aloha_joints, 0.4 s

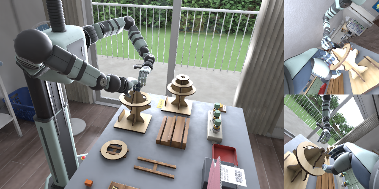R joints 133 40 25 124 -16 -9 -83, 423 -50 229, 8 40 -92, 27 87 40, 34, tips 13 16 104, 17 63 106, 3 63 105, -10 63 103. L joints 109 61 33 109 -18 -41 -107, 416 132 176, 4 -62 -78, -6 78 -63, 33, tips 13 -17 105, 18 -62 105, 3 -62 105, -10 -63 102. Torso joints 825. Base. Camera 683 -836 710, -22 83 -51, 96 27 1
[1.907, 1.063, 0.582, 1.910, -0.321, -0.708, -1.870, 0.41, 0.013, -0.017, 0.105, 0.018, -0.062, 0.105, 0.003, -0.062, 0.105, -0.010, -0.063, 0.102, 2.313, 0.706, 0.432, 2.172, -0.278, -0.163, -1.443, 0.42, 0.013, 0.016, 0.104, 0.017, 0.063, 0.106, 0.003, 0.063, 0.105, -0.010, 0.063, 0.103, 0.825, 0.000, 0.000, 0.000]

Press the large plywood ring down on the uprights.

[1.864, 1.011, 0.598, 1.923, -0.344, -0.640, -1.880, 0.41, 0.013, -0.017, 0.105, 0.018, -0.061, 0.105, 0.003, -0.061, 0.104, -0.010, -0.062, 0.102, 2.079, 0.833, 0.373, 2.049, -0.495, -0.416, -1.735, 0.43, 0.013, 0.016, 0.104, 0.017, 0.063, 0.106, 0.004, 0.063, 0.106, -0.010, 0.063, 0.103, 0.825, 0.000, 0.000, 0.000]
